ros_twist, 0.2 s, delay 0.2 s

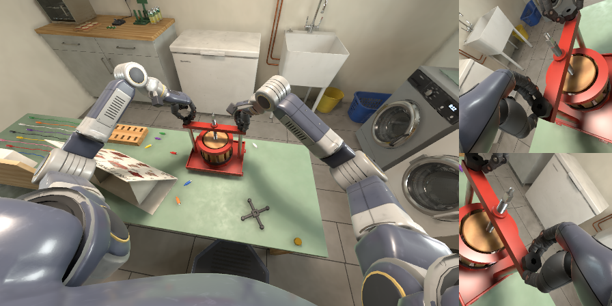R 564 35 1033, 0 1 -100, 85 53 1, 30, tips 16 23 125, 24 68 125, 7 68 125, -10 43 56, -22 42 51. L 566 270 1033, 0 0 -100, -68 73 0, 16, tips 2 -36 120, 24 -69 125, 6 -65 124, -10 -41 60, -22 -40 54. Base. Camera 110 15 1470, 58 9 -81, 15 -99 0

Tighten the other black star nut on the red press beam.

right_twist: {linear: {x: 0.002, y: 0.001, z: -0.001}, angular: {x: 0.00, y: 0.00, z: 0.00}}
right_gripper: {position: 0.047}
right_thumb: {thumb_x: 0.002, thumb_y: -0.022, thumb_z: 0.000}
right_index: {index_x: -0.001, index_y: 0.037, index_z: 0.001}
right_middle: {middle_x: -0.003, middle_y: 0.023, middle_z: 0.000}
right_ring: {ring_x: 0.002, ring_y: -0.007, ring_z: 0.014}
right_little: {little_x: 0.001, little_y: -0.008, little_z: 0.013}
left_twist: {linear: {x: 0.002, y: 0.001, z: -0.001}, angular: {x: 0.00, y: 0.00, z: 0.00}}
left_gripper: {position: 0.048}
left_thumb: {thumb_x: 0.005, thumb_y: -0.004, thumb_z: 0.001}
left_index: {index_x: 0.000, index_y: 0.000, index_z: 0.000}
left_middle: {middle_x: -0.001, middle_y: 0.006, middle_z: -0.001}
left_ring: {ring_x: 0.000, ring_y: 0.000, ring_z: 0.007}
left_little: {little_x: 0.000, little_y: 0.000, little_z: 0.000}
cmd_vel: {linear: {x: -0.002, y: -0.001}, angular: {z: 0.00}}
